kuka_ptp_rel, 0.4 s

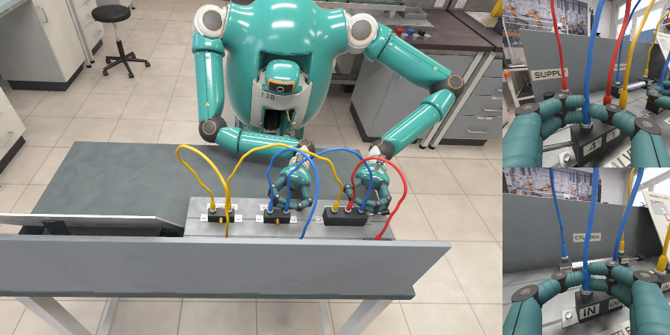R joints 52 8 -66 86 131 96 -6, 550 -7 82, 95 -31 0, -31 -95 5, 3, tips 0 -11 128, 12 9 131, -12 10 131. L joints 47 70 -70 113 120 37 35, 549 191 93, 89 -46 -4, -46 -88 -6, 3, tips 0 11 128, 12 -9 131, -12 -10 131. Torso joints 478. Base. Camera 1023 -128 704, -70 3 -71, 0 100 5

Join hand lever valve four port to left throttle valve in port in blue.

R: PTP_REL {A1 0.04, A2 0.06, A3 0.15, A4 0.49, A5 0.03, A6 0.19, A7 -0.44}
R: GRIP(21.7)
R: SET_thumb({thumb_x 0.0, thumb_y -24.2, thumb_z 11.3})
R: SET_index({index_x 0.0, index_y 23.9, index_z 8.0})
R: SET_middle({middle_x 0.0, middle_y 23.1, middle_z 8.2})
L: PTP_REL {A1 0.16, A2 0.30, A3 0.03, A4 0.45, A5 0.55, A6 0.03, A7 -0.35}
L: GRIP(21.8)
L: SET_thumb({thumb_x 0.0, thumb_y 23.5, thumb_z 11.6})
L: SET_index({index_x 0.0, index_y -23.6, index_z 8.3})
L: SET_middle({middle_x 0.0, middle_y -23.1, middle_z 8.2})
